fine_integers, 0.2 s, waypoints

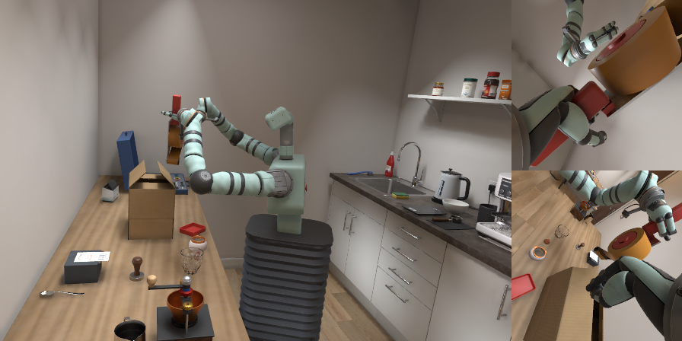R 504 -79 457, 21 -2 -98, 7 100 -1, 0, tips 8 37 101, 18 39 104, 2 43 106. L 567 112 594, 98 -17 -2, 17 97 -18, 0, tips 2 -18 103, 16 -27 68, 5 -26 66. Base. Camera -31 1669 733, 11 -97 -21, -99 -14 9
50412,-7853,45715,1001,29289,-181,0,837,3713,10076,1823,3915,10449,235,4270,10598,56738,11218,59351,-60,16014,-2780,0,179,-1826,10298,1583,-2708,6783,458,-2642,6631,0,0,0

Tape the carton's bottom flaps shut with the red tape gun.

50584,-8005,45648,1015,29219,-136,0,701,3668,10153,1776,3889,10378,270,4062,10475,56876,11108,59364,-15,16002,-2768,52,154,-1902,10306,1625,-2778,6289,439,-2740,5944,2567,-5364,906
